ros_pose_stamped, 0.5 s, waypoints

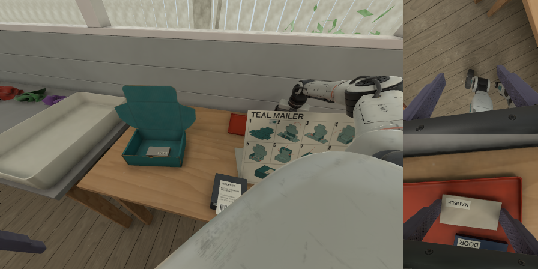R 348 -783 820, 8 -16 -98, -88 -47 0, 109. L 350 270 971, 0 0 -100, 37 -93 0, 100. Base. Head -36 45. Camera 136 -48 1348, 57 -41 -71, -59 -81 0
right_pose: {position: {x: 0.3476, y: -0.7827, z: 0.8203}, orientation: {x: 0.853, y: -0.514, z: 0.076, w: 0.046}}
right_gripper: {position: 0.1091}
left_pose: {position: {x: 0.3503, y: 0.2696, z: 0.9714}, orientation: {x: 0.982, y: 0.188, z: 0.001, w: 0.001}}
left_gripper: {position: 0.0999}
base: {forward: 0.0000, left: 0.0000, turn_left: 0.000}
head: {pan: -0.626, tilt: 0.784}

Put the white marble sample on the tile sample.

right_pose: {position: {x: 0.4160, y: -0.7373, z: 0.8687}, orientation: {x: 0.872, y: -0.482, z: 0.079, w: 0.042}}
right_gripper: {position: 0.0991}
left_pose: {position: {x: 0.3503, y: 0.2695, z: 0.9716}, orientation: {x: 0.982, y: 0.188, z: 0.001, w: 0.001}}
